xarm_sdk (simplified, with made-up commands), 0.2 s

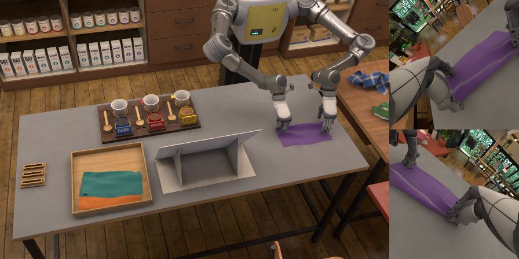R 673 -93 838, 8 0 -100, 100 -2 8, 0, tips 17 43 136, 26 54 136, 7 55 136, -11 47 60. L 697 107 847, -4 0 -100, -98 17 4, 74, tips 11 -6 134, 26 -96 135, 7 -97 136, -11 -43 71. Base. Camera 1786 -899 2231, -64 21 -74, 27 96 3
right.set_servo_cartesian([673.1, -92.6, 838.3, 175.3, 0.2, 89.0])
right.set_gripper_position(0)
right.move_thumb(17.1, 42.9, 136.0)
right.move_index(26.1, 54.5, 135.8)
right.move_middle(6.7, 54.6, 136.2)
right.move_ring(-10.7, 46.8, 60.2)
left.set_servo_cartesian([696.8, 107.1, 846.8, 177.7, -0.1, -99.8])
left.set_gripper_position(611)
left.move_thumb(11.3, -5.8, 133.8)
left.move_index(26.0, -96.2, 135.2)
left.move_middle(7.0, -96.7, 135.6)
left.move_ring(-10.9, -43.5, 71.0)
base.move(0.0, 0.0, 0.0)

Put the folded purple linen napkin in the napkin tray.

right.set_servo_cartesian([673.1, -92.7, 838.2, 175.3, 0.2, 89.0])
right.move_thumb(20.1, 63.8, 128.9)
right.move_index(24.0, 46.6, 132.9)
right.move_middle(6.0, 46.5, 132.0)
right.move_ring(-10.7, 46.1, 60.5)
left.set_servo_cartesian([695.9, 106.8, 849.7, 178.4, -0.1, -99.8])
left.set_gripper_position(484)
left.move_thumb(12.3, -14.8, 133.8)
left.move_index(26.0, -87.2, 135.2)
left.move_middle(6.9, -88.7, 135.6)
left.move_ring(-10.9, -43.3, 70.8)
base.move(-0.1, 0.0, 0.0)
